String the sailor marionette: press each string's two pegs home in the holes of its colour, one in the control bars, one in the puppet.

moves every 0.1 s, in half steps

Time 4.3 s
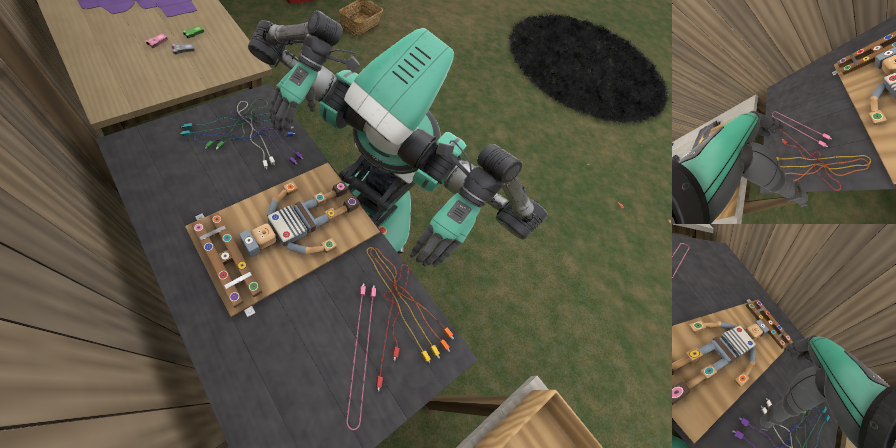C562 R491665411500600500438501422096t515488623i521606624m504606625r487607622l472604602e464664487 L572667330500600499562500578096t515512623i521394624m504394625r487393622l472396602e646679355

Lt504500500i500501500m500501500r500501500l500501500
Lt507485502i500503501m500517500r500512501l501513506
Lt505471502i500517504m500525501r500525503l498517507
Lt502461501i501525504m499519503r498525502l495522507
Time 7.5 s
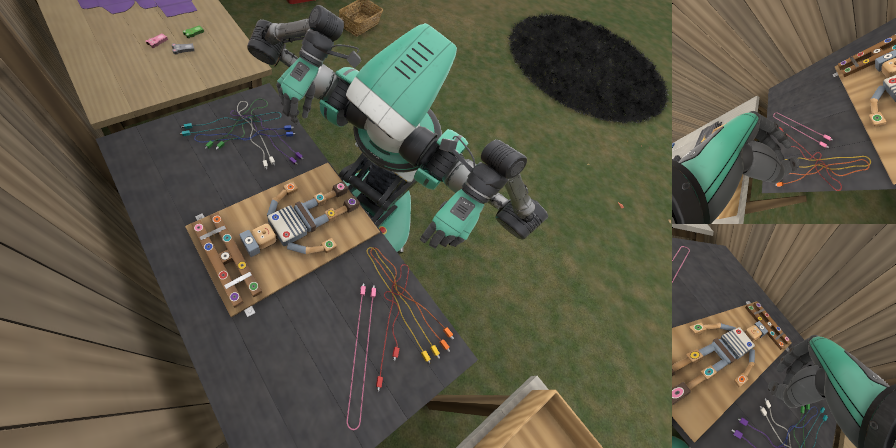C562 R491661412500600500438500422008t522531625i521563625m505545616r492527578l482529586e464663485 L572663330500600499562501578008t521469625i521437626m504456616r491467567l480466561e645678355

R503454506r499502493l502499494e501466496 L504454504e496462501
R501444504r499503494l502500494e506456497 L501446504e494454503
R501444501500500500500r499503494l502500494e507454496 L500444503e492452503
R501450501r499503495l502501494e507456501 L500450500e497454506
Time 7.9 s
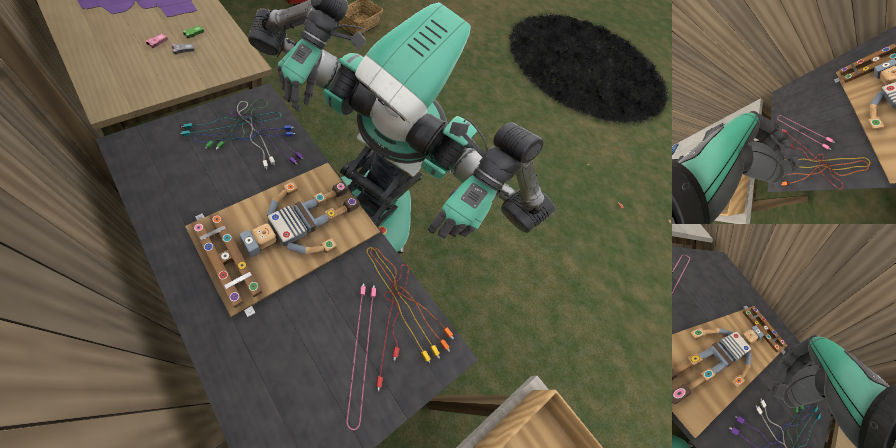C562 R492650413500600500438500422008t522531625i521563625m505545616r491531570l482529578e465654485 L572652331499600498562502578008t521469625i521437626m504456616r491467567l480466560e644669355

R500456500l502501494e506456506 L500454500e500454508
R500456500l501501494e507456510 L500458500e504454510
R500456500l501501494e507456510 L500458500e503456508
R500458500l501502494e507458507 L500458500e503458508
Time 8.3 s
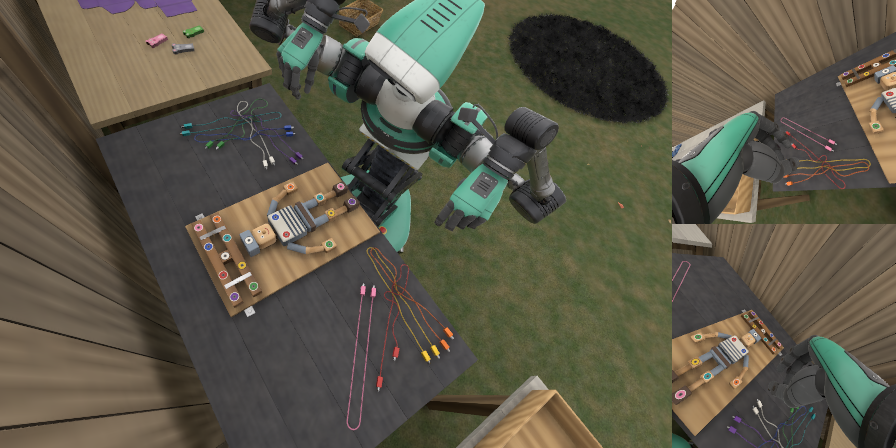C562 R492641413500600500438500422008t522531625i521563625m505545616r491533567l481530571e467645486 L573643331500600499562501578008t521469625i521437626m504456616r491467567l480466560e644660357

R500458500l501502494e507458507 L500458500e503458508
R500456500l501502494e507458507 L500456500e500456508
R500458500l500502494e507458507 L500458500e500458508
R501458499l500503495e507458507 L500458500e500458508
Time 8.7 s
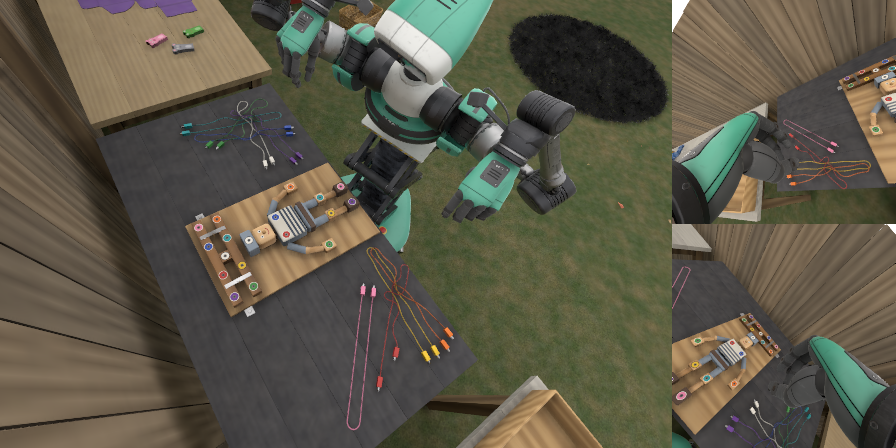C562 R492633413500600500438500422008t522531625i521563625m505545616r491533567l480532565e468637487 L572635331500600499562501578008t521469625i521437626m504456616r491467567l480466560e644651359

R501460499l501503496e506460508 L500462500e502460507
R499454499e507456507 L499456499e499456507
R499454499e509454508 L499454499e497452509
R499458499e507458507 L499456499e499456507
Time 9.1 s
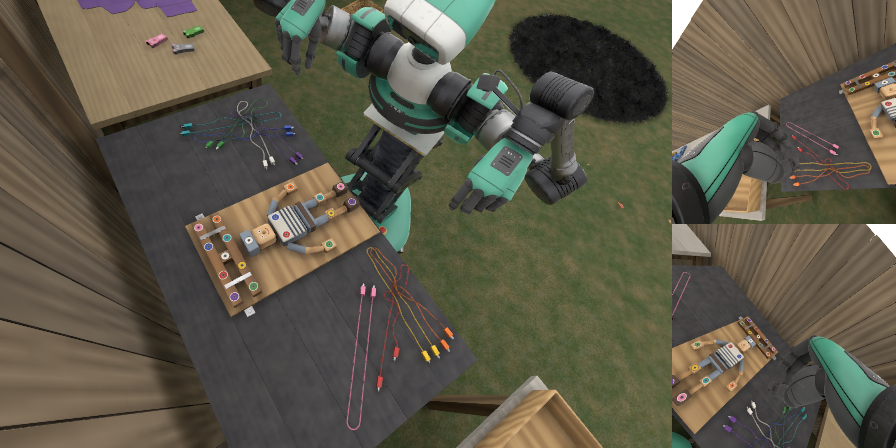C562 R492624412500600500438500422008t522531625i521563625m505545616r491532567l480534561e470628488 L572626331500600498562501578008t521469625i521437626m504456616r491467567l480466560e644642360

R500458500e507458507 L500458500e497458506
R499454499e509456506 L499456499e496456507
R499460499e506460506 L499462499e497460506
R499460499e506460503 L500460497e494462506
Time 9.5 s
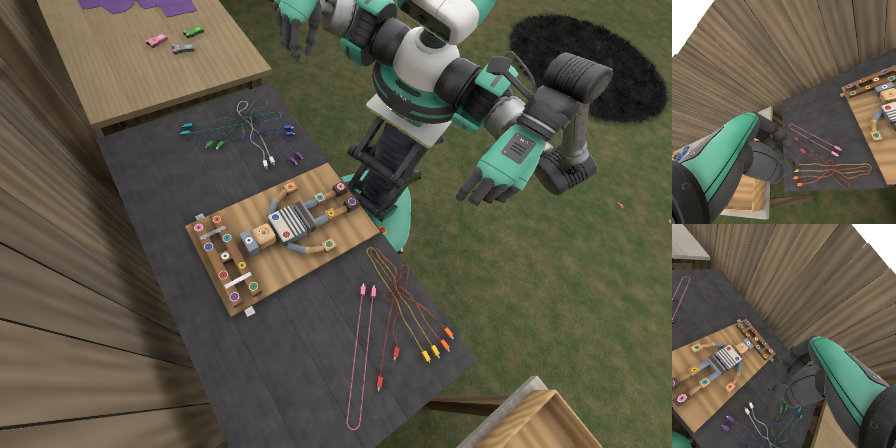C562 R492616412500600500438500422008t522531625i521563625m505545616r491532567l480534561e472619489 L572619331500600499562501578008t521469625i521437626m504456616r491467567l480466560e643634361

R499456499e507456504 L500456497e493458504
R499456499e507456504 L499458499501500499500e492460506
R499464499e506462503 L499466499e493466504
R500472497501500499500e503470503 L499474499e494472503
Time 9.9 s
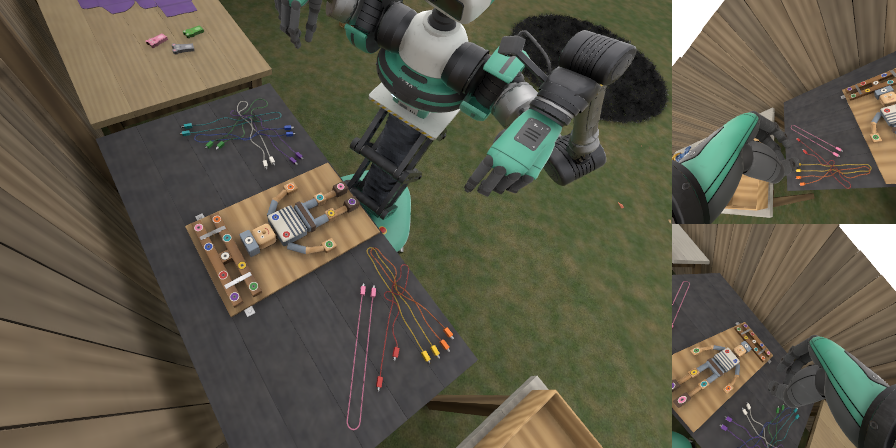C562 R491608412500600500438500422008t522531625i521563625m505545616r491532567l480534561e473611490 L572610330500600499562501578008t521469625i521437626m504456616r491467567l480466560e641626362

R499484499e501482499 L499484499e493488502
R497494497 L499494499e491498497
Le493504496
hold
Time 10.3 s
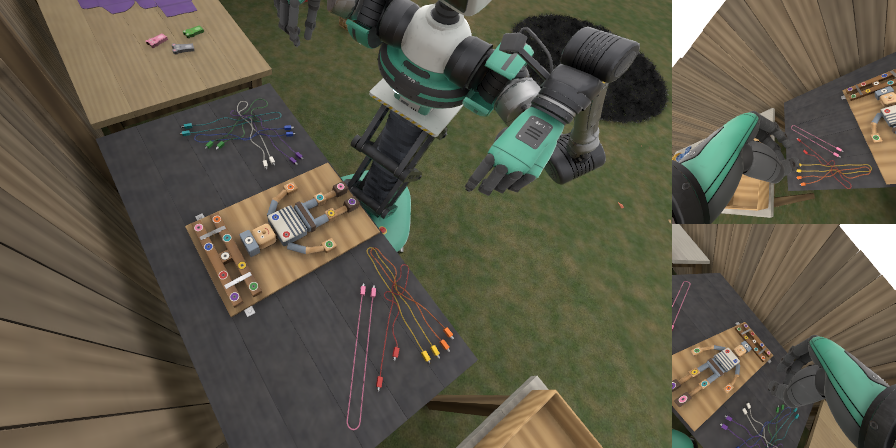C562 R491607411501600501437501422008t522531625i521563625m505545616r491532567l480534561e473609490 L571609330500600499562501578008t521469625i521437626m504456616r491467567l480466560e640625362

R501496501 L500496500
hold
hold
B502502497
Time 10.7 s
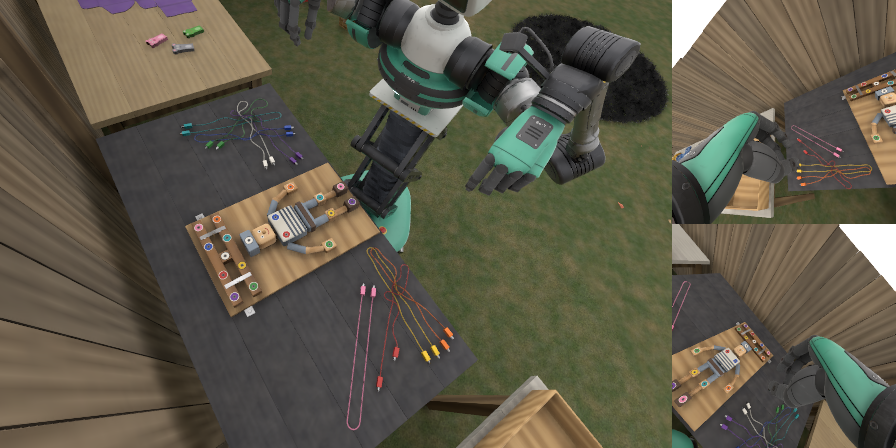C562 R491607412500600500437501422008t522531625i521563625m505545616r491532567l480534561e473609490 L572609330500600499562501578008t521469625i521437626m504456616r491467567l480466560e640625362

B507506491
B515512482
B524518472
B531524464
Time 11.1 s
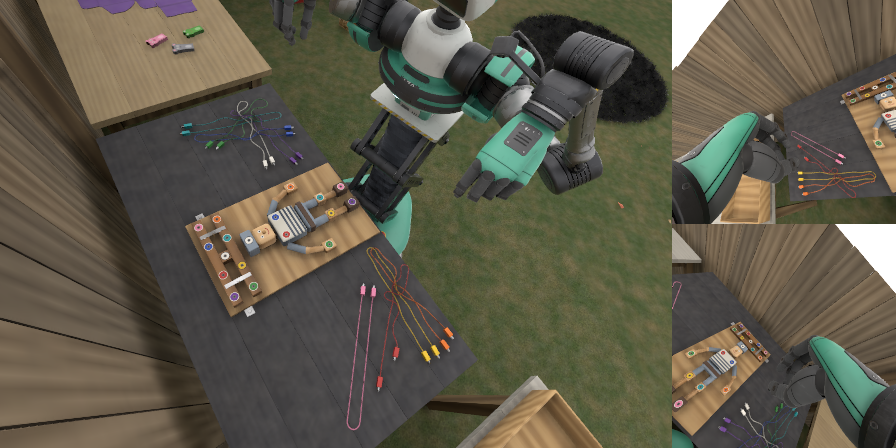C562 R488606410500600500433500426008t522531625i521563625m505545616r491532567l480534561e474609488 L563608324500600499567501575008t521469625i521437626m504456616r491467567l480466560e635625354

B536528458
B539530454
B541531452
B541531452
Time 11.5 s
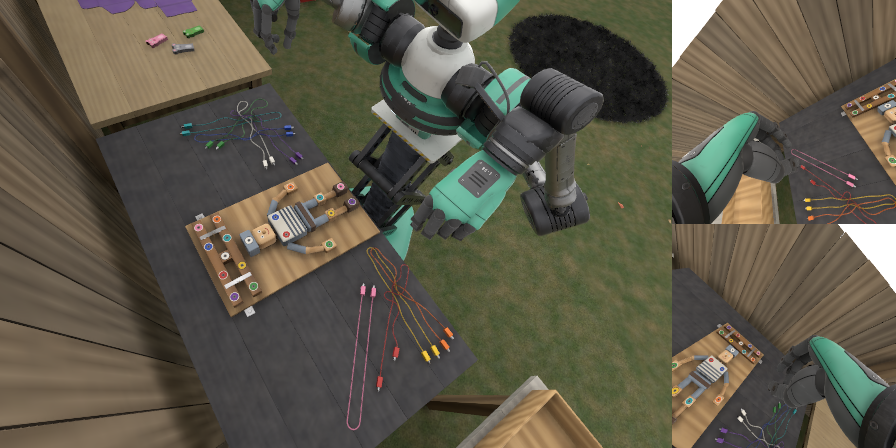C562 R479606402500600500424501435008t522531625i521563625m505545616r491532567l480534561e476609483 L544609307500600499576501565008t521469625i521437626m504456616r491467567l480466560e619625330

B539530454
B536527458
B530523464
B523517472
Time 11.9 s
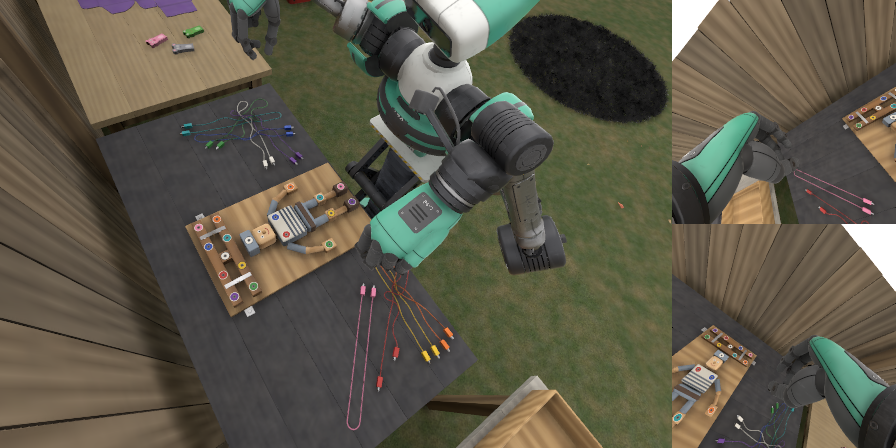C562 R471607397501600501417501444008t522531625i521563625m505545616r491532567l480534561e477609478 L524609295500600499582500557008t521469625i521437626m504456616r491467567l480466560e601625309

B515512482
B507506492
hold
hold
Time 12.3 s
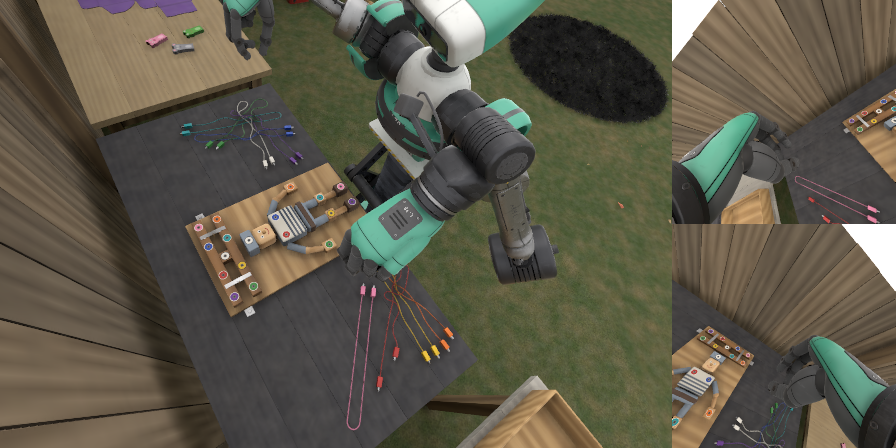C562 R469607397501600500416501445008t522531625i521563625m505545616r491532567l480534561e477609477 L520609294500600499584501555008t521469625i521437626m504456616r491467567l480466560e596625303

hold
hold
hold
hold
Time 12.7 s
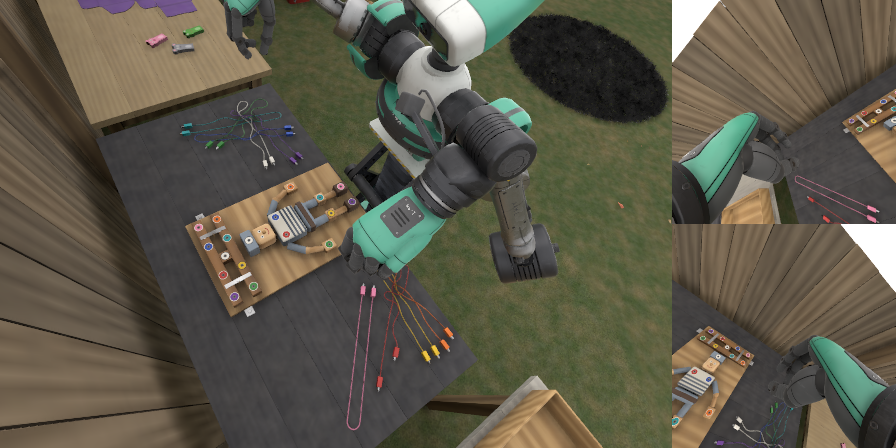C562 R469607397501600500416501445008t522531625i521563625m505545616r491532567l480534561e477609477 L520609294500600499584501555008t521469625i521437626m504456616r491467567l480466560e596625304

hold
hold
E501501
E506517
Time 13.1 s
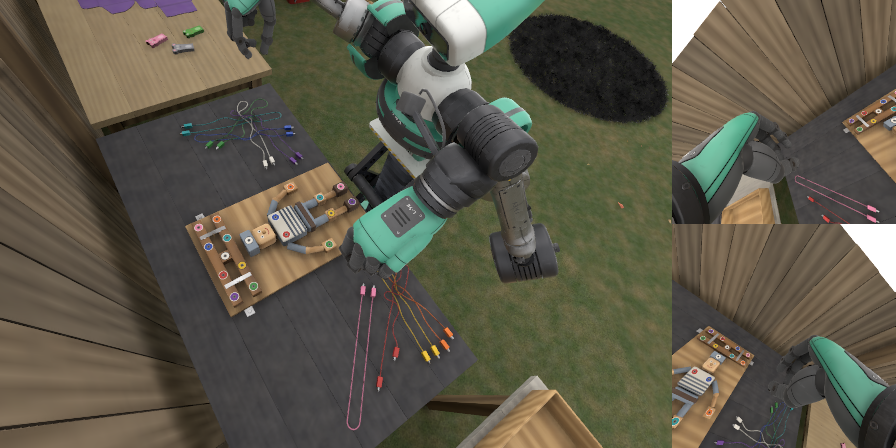C562 R470606397500600500416501445008t522531625i521563625m505545616r491532567l480534561e477609477 L521609294500600499584501555008t521469625i521437626m504456616r491467567l480466560e596625304

E515544
E525573
E530587
E526577
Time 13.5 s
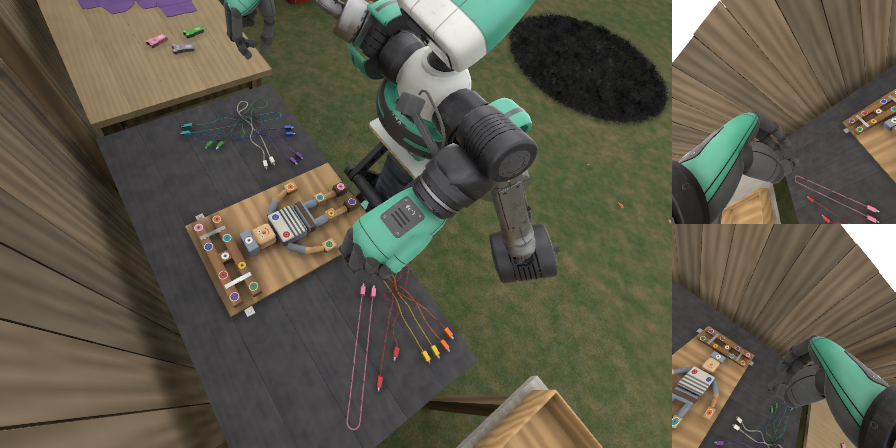C562 R470606397500600500416501445008t522531625i521563625m505545616r491532567l480534561e477609477 L521609294500600499584501555008t521469625i521437626m504456616r491467567l480466560e596625304

hold
hold
hold
hold
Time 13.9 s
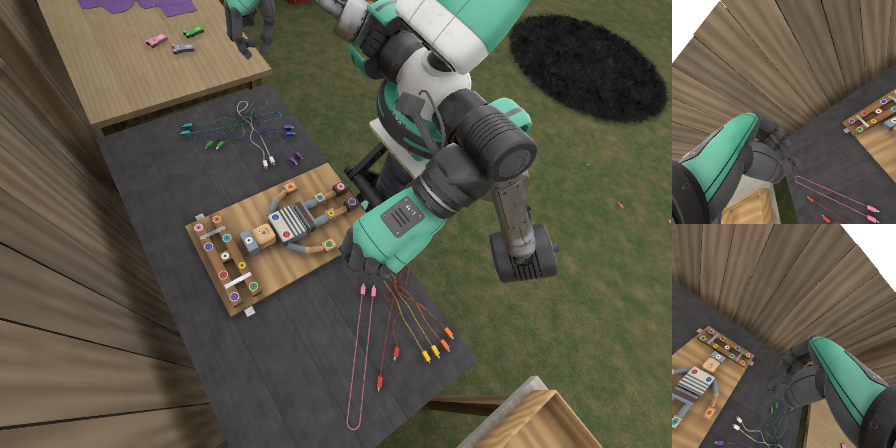C562 R470606397500600500416501445008t522531625i521563625m505545616r491532567l480534561e477609477 L521609294500600499584501555008t521469625i521437626m504456616r491467567l480466560e596625304

hold
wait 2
L509518497502512501500e529510495
L519540496505526503500e558522492
L532562492508542506500
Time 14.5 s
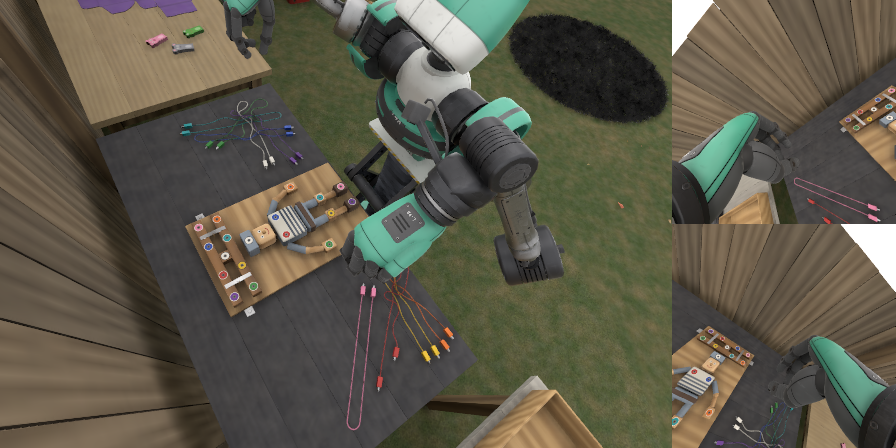C562 R469606397501600500416501445008t522531625i521563625m505545616r491532567l480534561e477609477 L522612294499600500588501548008t521469625i521437626m504456616r491467567l480466560e601627303

L538574494511554505500
L540584490512564503500
L540590490514570504500
L540594490515572503500
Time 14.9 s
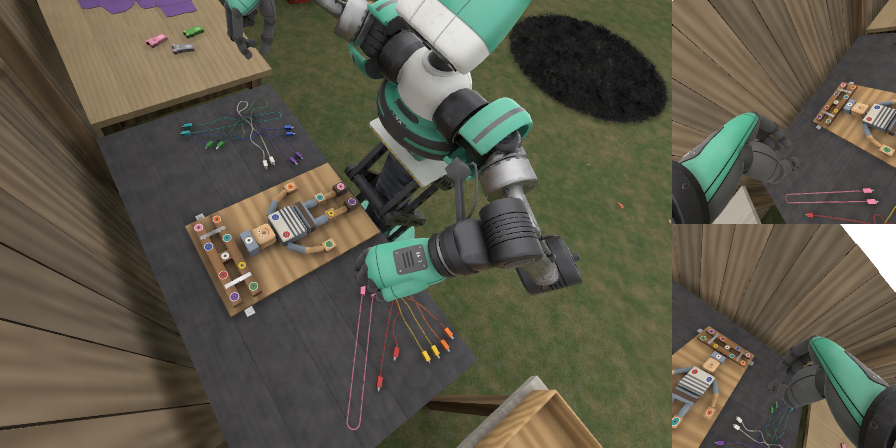C562 R470606397501600500416501445008t522531625i521563625m505545616r491532567l480534561e477609477 L529628293499600509600500509008t521469625i521437626m504456616r491467567l480466560e615636303

L540596493516572501500
L539596492516572498500
L539596492515572495500
L536596493514574493500e478522497
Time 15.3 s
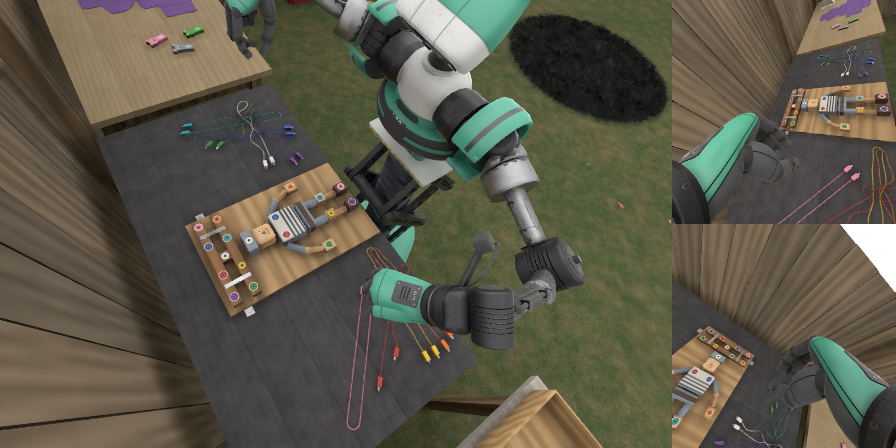C562 R470606397500600500416500445008t522531625i521563625m505545616r491532567l480534561e477609477 L538648292507598518592501461008t521469625i521437626m504456616r491467567l480466560e620641304

L535596494513574492500
L538596494511572491500
L537596495509570489500
L533586498507564490500e467500495
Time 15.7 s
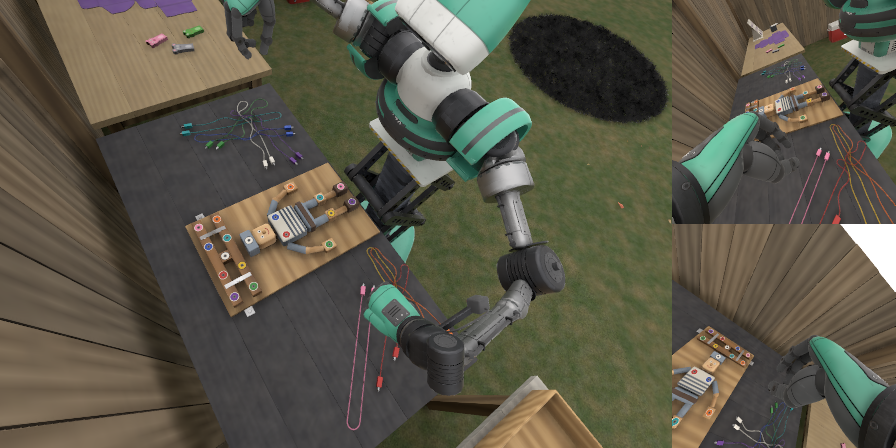C562 R470606397500600500416501445008t522531625i521563625m505545616r491532567l480534561e477609477 L546667290523596519562501422008t521469625i521437626m504456616r491467567l480466560e613647303

L527574499505558489500e477470495
L526566498504554491500e480452494
L527570499502554489500e474456495
L530576498502556489500e471464497
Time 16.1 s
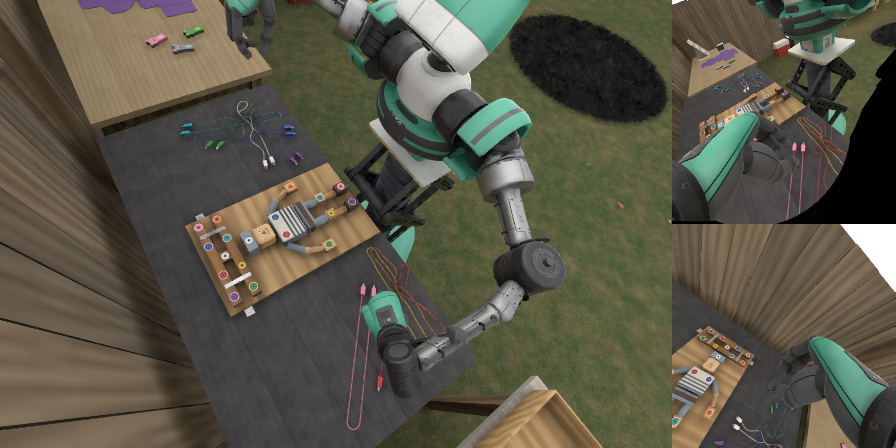C562 R470606397500600500416501445008t522531625i521563625m505545616r491532567l480534561e477609477 L552682290535593511527501404008t521469625i521437626m504456616r491467567l480466560e608640302

R500500500 L537582498502562487500e467476500
L545588496500566486500e471488500
L554588497497570486500
L562586497495572485500
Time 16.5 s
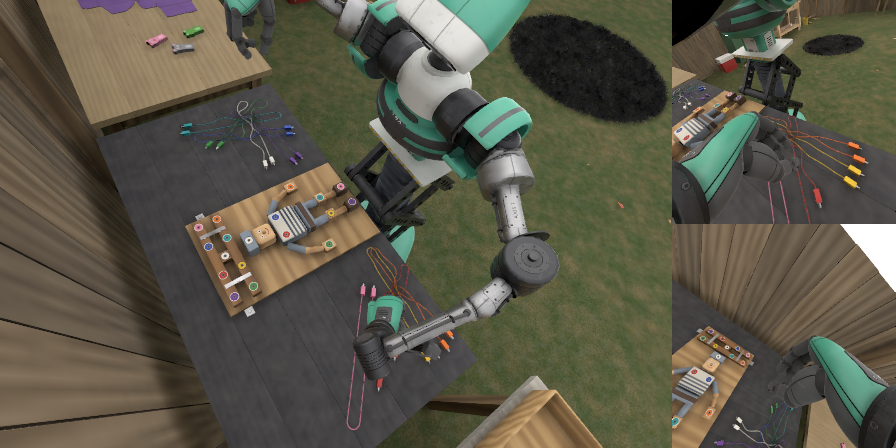C562 R470607397501600500416501445008t522531625i521563625m505545616r491532567l480534561e477609477 L561698288545589492483500401008t521469625i521437626m504456616r491467567l480466560e603637302

L569578497495572485500
L574574496493572486500
L578570494492572487500e538508501
L581570493491572489500e548506503
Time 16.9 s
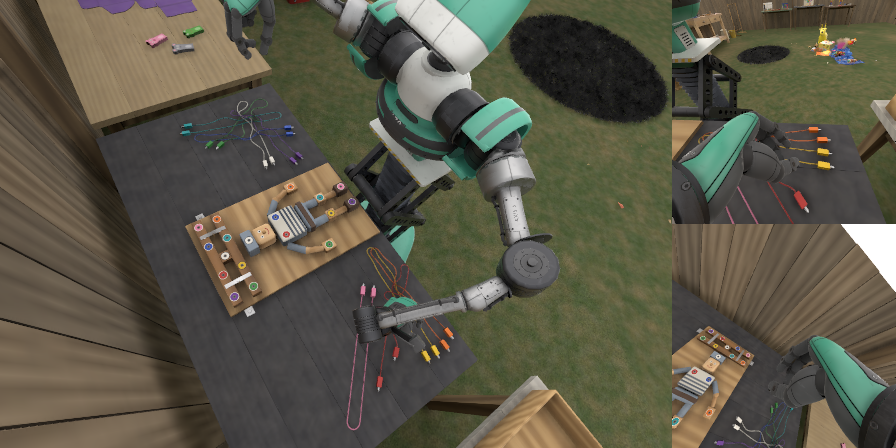C562 R470607397501600500416501445008t522531625i521563625m505545616r491532567l480534561e477609477 L573712286544585469443500418008t521469625i521437626m504456616r491467567l480466560e609640302

L575562495489564491500e547508505
L565554495490554493500
L551542495493540496500
L539532495495526497500
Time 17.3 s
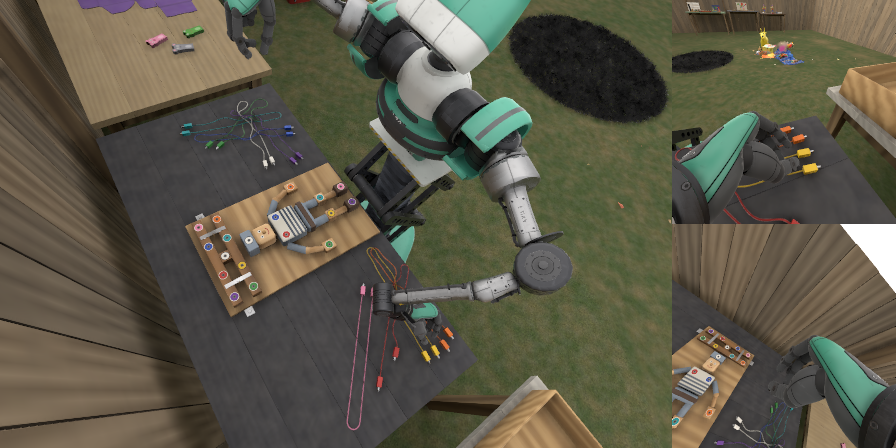C562 R470606397500600500416500445008t522531625i521563625m505545616r491532567l480534561e477609477 L587724284531580448414500449008t521469625i521437626m504456616r491467567l480466560e617642303

L523518498
L510508499500504500500
hold
L500498500500500500500
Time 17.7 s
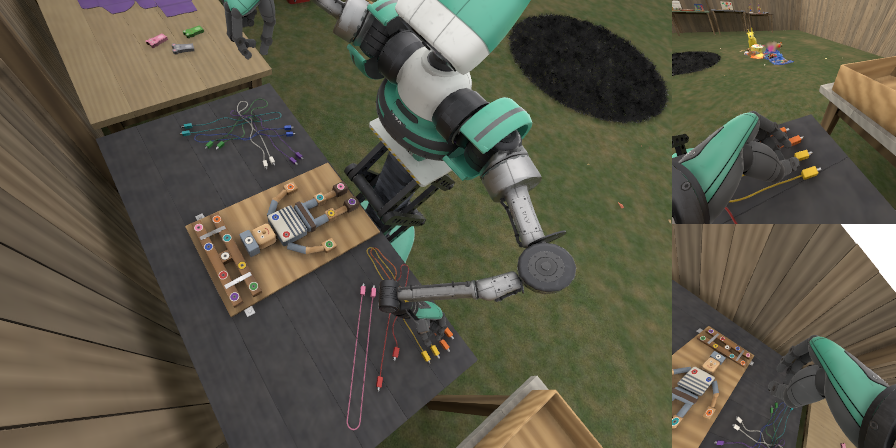C562 R470607397501600500416501445008t522531625i521563625m505545616r491532567l480534561e477609477 L591727284527579445410500457008t521469625i521437626m504456616r491467567l480466560e620642304

hold
L502504497
L506520487
L510534481500502500500
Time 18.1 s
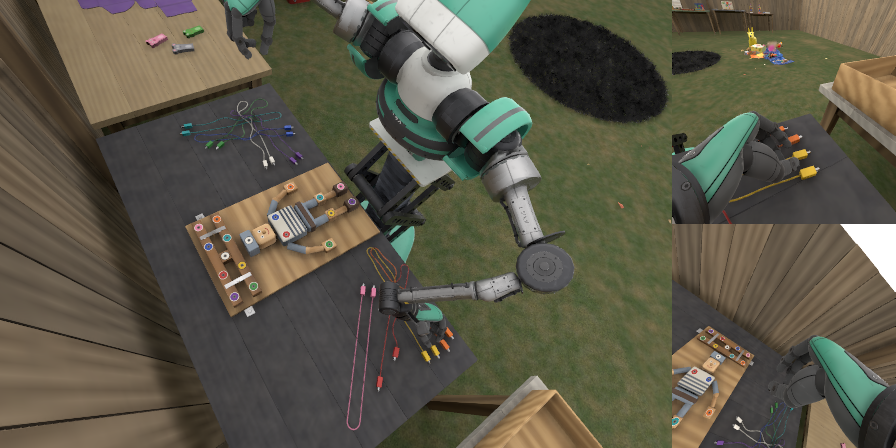C562 R470606397500600500416500445008t522531625i521563625m505545616r491532567l480534561e477609477 L592730282527579445410500456008t521469625i521437626m504456616r491467567l480466560e619643304

L510536481
L509528482
L506516487
L504508493
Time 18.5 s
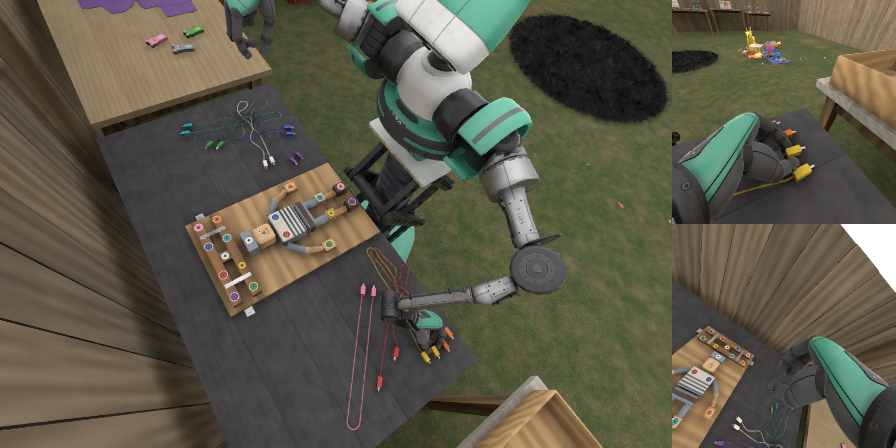C562 R470606397500600500416501445008t522531625i521563625m505545616r491532567l480534561e477609477 L593735279527579444410500457008t521469625i521437626m505456615r491467567l480466560e617645303

L501504498m500499501
Lm500498502
Lm500497503
Lt500501499m500496504
Lt499497499i500502500m500495504
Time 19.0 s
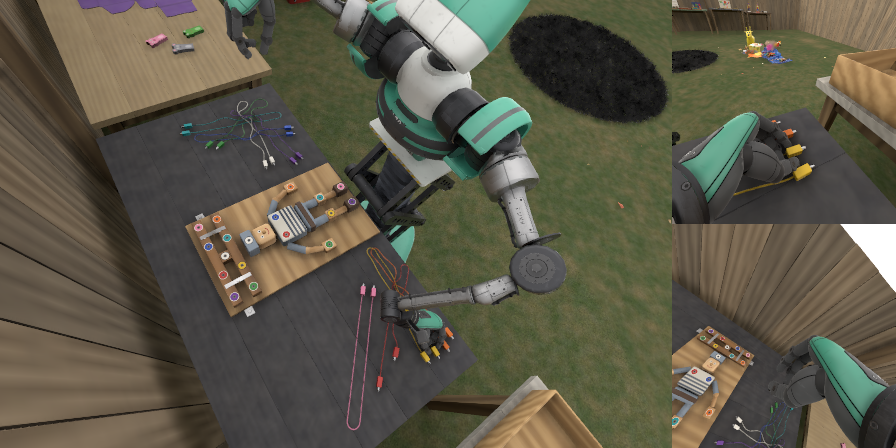C562 R470607397501600500416501445008t522531625i521563625m505545616r491532567l480534561e477609477 L593735279526579444410500457007t521469625i521437626m505457615r491467567l480466560e617645304

Lt500495499i500504500m500494504
Lt500495500i500504500m500493504
Li500504500m500493505
Lt500498501i500504500
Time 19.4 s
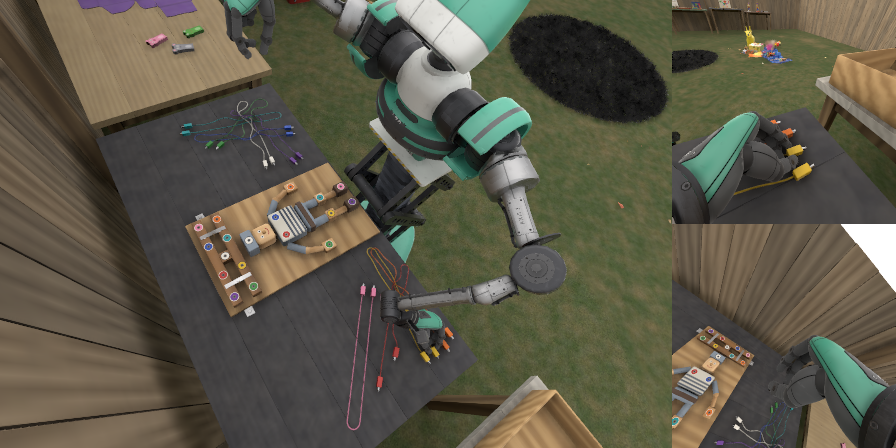C562 R469607397501600500416501445008t522531625i521563625m505545616r491532567l480534561e477609477 L593735279526579444410500457003t521465625i521439626m505455616r491467567l480466560e617645303

Lt500497501m499494504
Lt500496500i500505499m499495504
Lt501495499i500508498
Lt501494498i500508497m499496503
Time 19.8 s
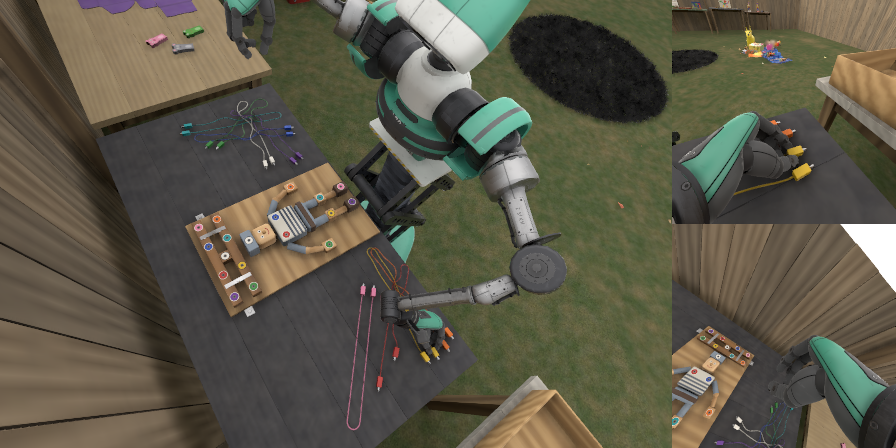C562 R470606397501600500416501445008t522531625i521563625m505545616r491532567l480534561e477609477 L593735279526579444410500457002t521465626i522441626m505455616r491467567l480466560e618645303

Lt502494496
hold
hold
hold
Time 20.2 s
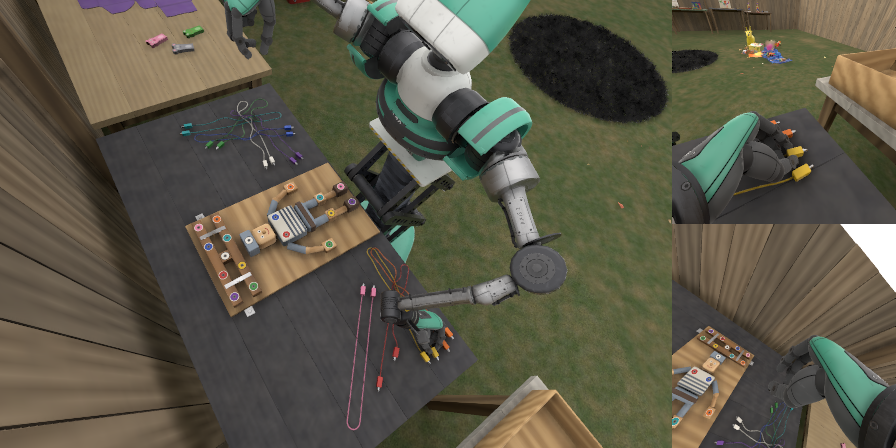C562 R470606397500600500416501445008t522531625i521563625m505545616r491532567l480534561e477609477 L593735279526579444410500457002t522466624i522442626m505455616r491467567l480466560e618645303

hold
L498480503502498501500
L493456510503496502500
L480430527514490507500t499498501i499502499
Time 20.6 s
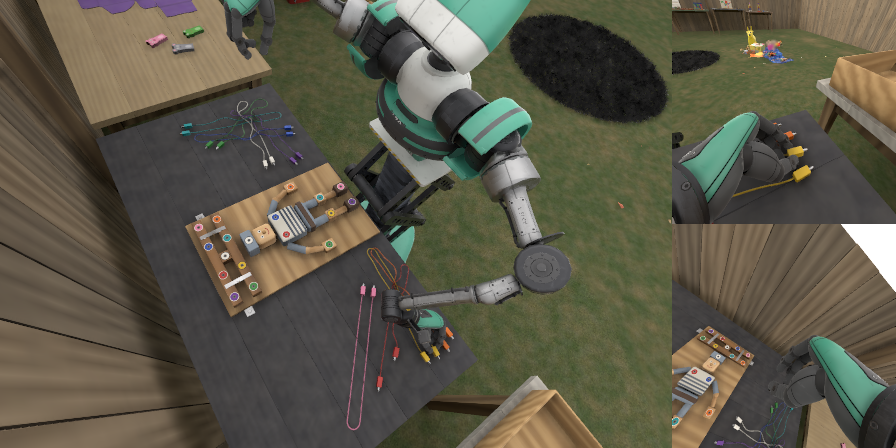C562 R470607397501600500416501445008t522531625i521563625m505545616r491532567l480534561e477609477 L593731280526580446410500456004t522466624i522442626m504452619r491467567l480466560e620643304

L466418545523484513500t498495501i498503499
L450416565531478518500t499495501i498504499
L439426577536476521500t501494500i499505499
L429444590537474524500t501493499
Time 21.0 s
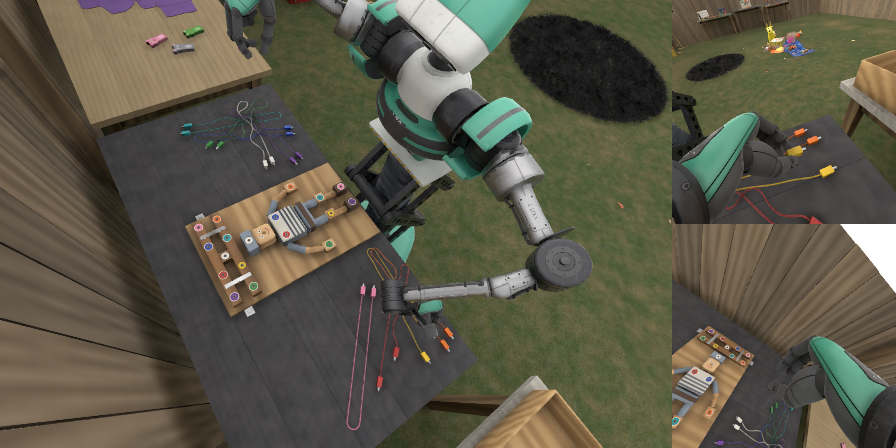C562 R470606397500600500416501445008t522531625i521563625m505545616r491532567l480534561e477609477 L585717290524589462415499447005t520466626i520441626m504451619r491467567l480466560e624640305

L426464595536472526500t502492497i501507498
L424482601535472528500
L424492601532472531500e483494496
L423496602531474533500
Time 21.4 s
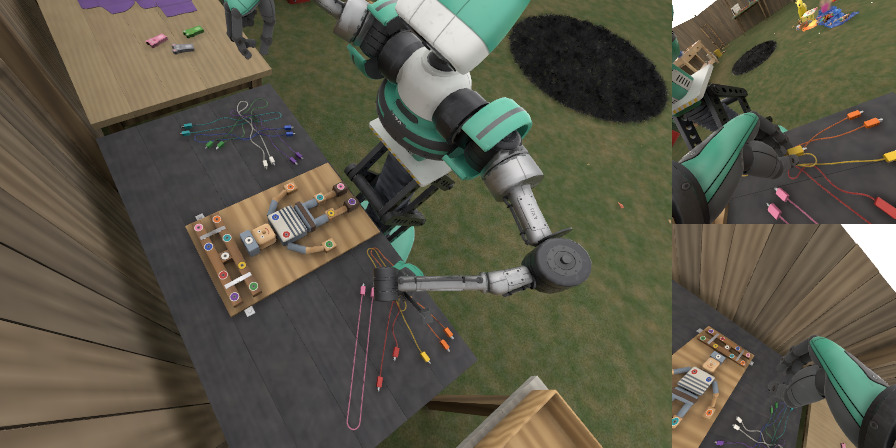C562 R470607397500600500416501445008t522531625i521563625m505545616r491532567l480534561e477609477 L571711310512599487426500432004t522465625i522441626m504451619r491467567l480466560e622639304

L423498602530474534500
L425500604530472534500
L425500604529472536500
L426500605527474539500
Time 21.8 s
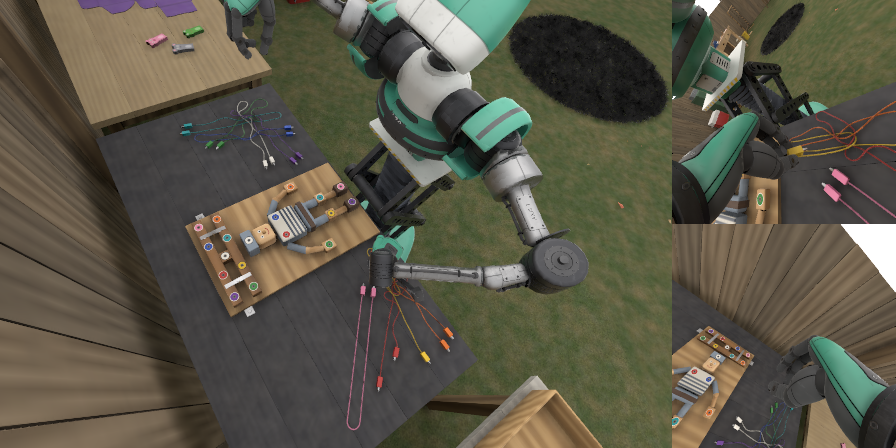C562 R470606397500600500416501445008t522531625i521563625m505545616r491532567l480534561e477609477 L553711333487599509442500419004t522465625i522441626m504451619r491467567l480466560e621639304

L426500605524474540500
L425500606521472540500e500508500
L424502608521472540500e489506498
L426504609520474542500
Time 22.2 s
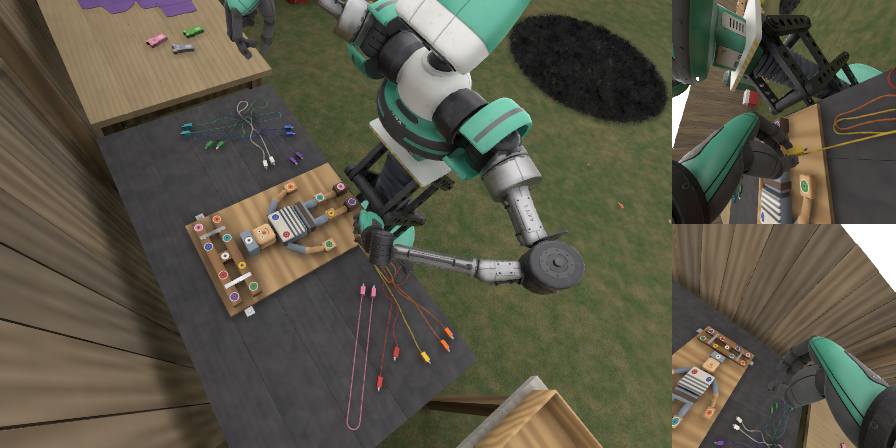C562 R470607397500600500416501445008t522531625i521563625m505545616r491532567l480534561e477609477 L537711355459590518458499409004t522465625i522441626m504451619r491467567l480466560e620641304

L428508606517474543500
L437512592514476538500
L448514578511480531500
L461514558507488522500
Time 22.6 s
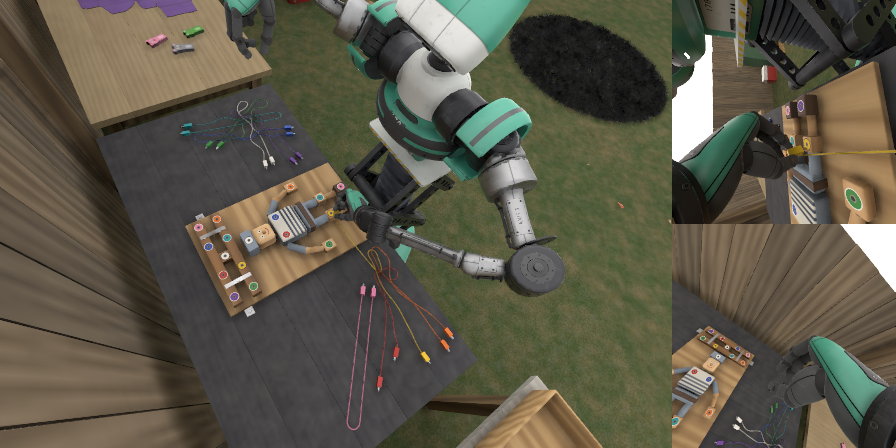C562 R470606397500600500416501445008t522531625i521563625m505545616r491532567l480534561e477609477 L524712373436575518473500404004t522465625i522441626m504451619r491467567l480466560e614646303

L474514543503494514500e465512499
L486514522503496507500e477506499
L494514508501498503500
L500510500
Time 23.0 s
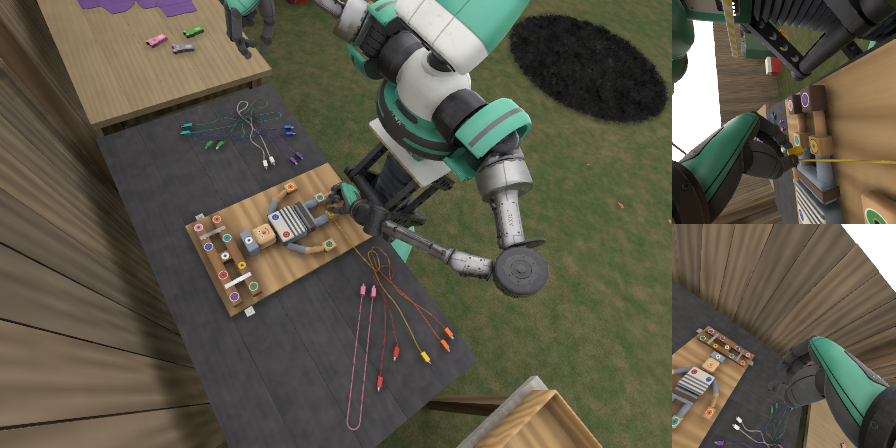C562 R469607397501600500416501445008t522531625i521563625m505545616r491532567l480534561e477609477 L520715378432571517476500403004t522465625i522441626m504451619r491467567l480466560e609648303

hold
hold
hold
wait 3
Lt499499499i499503499m501504497
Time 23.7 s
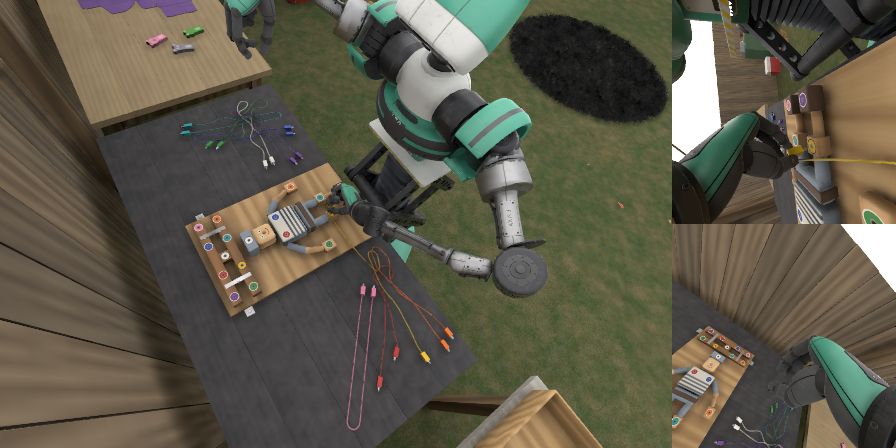C562 R470606397500600500416501445008t522531625i521563625m505545616r491532567l480534561e477609477 L520715378431571517476500403004t522465625i522441626m504451619r491467567l480466560e609648303

Lt498499499
Lt499498498i498504498
Lt501496498i499505498
Lt502493498i500506498
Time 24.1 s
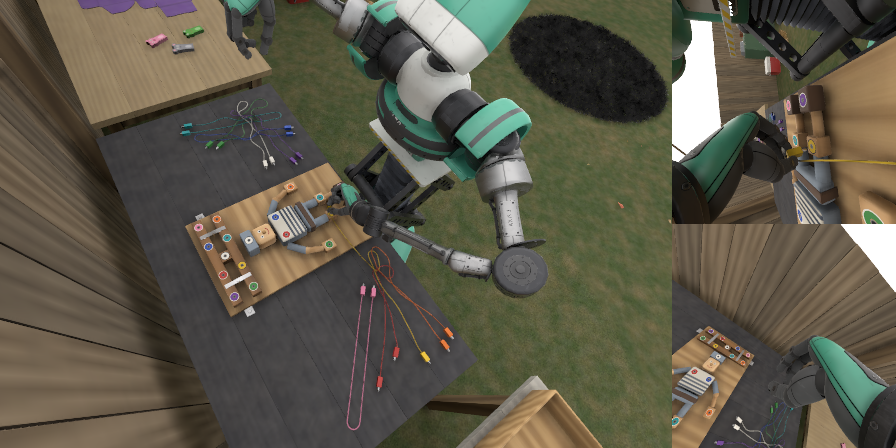C562 R470606397500600500416501445008t522531625i521563625m505545616r491532567l480534561e477609477 L520715378431571517476500403003t521466624i520442625m505455616r491467567l480466560e609648303

Lt502491499i501507498
hold
hold
hold
